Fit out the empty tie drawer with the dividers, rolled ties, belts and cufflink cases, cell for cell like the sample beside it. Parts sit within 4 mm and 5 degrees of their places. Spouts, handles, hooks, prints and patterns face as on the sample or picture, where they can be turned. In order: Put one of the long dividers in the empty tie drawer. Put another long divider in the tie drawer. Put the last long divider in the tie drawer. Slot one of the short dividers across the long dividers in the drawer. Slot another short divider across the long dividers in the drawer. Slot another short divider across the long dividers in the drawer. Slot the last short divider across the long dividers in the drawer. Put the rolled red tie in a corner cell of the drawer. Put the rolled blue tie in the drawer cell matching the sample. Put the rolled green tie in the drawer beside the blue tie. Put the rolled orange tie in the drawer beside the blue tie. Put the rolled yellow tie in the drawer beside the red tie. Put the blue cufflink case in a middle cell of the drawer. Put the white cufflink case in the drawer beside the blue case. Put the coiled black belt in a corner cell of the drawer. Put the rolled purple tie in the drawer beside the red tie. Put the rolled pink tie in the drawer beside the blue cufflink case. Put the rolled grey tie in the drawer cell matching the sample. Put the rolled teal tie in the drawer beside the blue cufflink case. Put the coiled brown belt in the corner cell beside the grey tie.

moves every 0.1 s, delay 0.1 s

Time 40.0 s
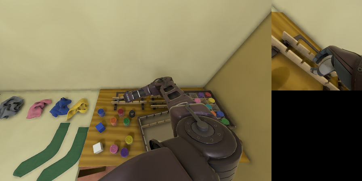C552 R484669362500600500498500600019t512523605i520555606m505555606r491534555l482533550e537586325

R500519498500501501500
R499522499t500507500i500494500m500494500
R500520499
R500514499t500507500i500493500m500494500
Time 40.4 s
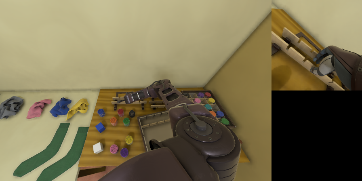C552 R484675362500600500499500600017t512525605i520554606m505554606r491534555l482533550e535590323

R500507499t500507499i500493499m500494499
R499503499t500506500i500493500m500494500
Rt500502500i500496500m500498500
Rt501508497i499497498m500498498
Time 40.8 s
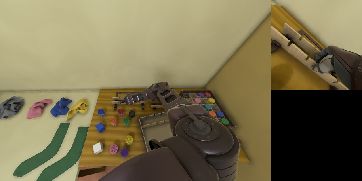C552 R484678362499600500499500600003t512531605i520547606m506547606r491534555l482533550e534592321

Rt502514494i498495497m499496497r500500498l500500498
Rt502518492i498493496m499494496l501500498
Rt502516494r500500498
R500496499i498491496m500492496r500500498l501501498
